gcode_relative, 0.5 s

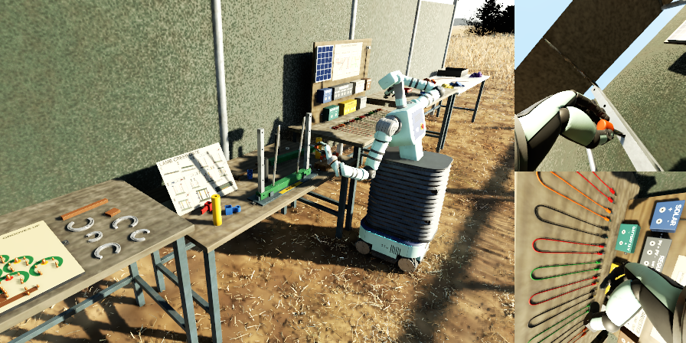R 352 -536 350, -3 -72 -69, 89 30 -35, 15, tips 14 20 90, 14 59 92, 6 36 62. L 402 541 215, 100 -10 -2, -2 1 -100, 13, tips 13 -27 104, 20 -51 105, 5 -53 105. Base. Camera -501 2184 883, 59 -70 -41, -77 -64 -2

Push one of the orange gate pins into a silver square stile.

T2 G91 G1 X0.0 Y0.0 Z0.0 A0.0 B0.0 C0.0 S0.0
T2 M100 (thumb) -1.0 0.7 0.0
